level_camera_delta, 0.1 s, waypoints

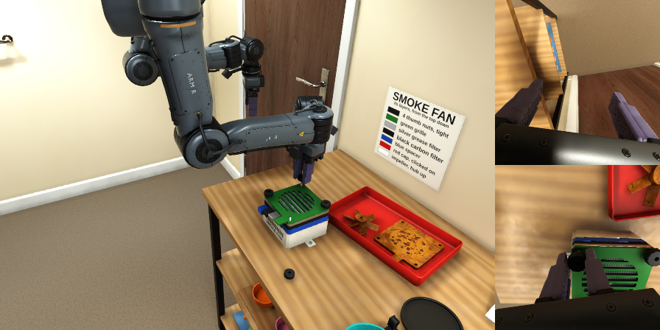R 157 559 811, 0 100 0, 63 0 -78, 25. L 11 491 1161, 0 100 0, -12 0 99, 94. Base. Camera 1482, 0 54 84, 100 0 0

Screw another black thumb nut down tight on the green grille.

R500500500500501500476 L500500500 B500500500
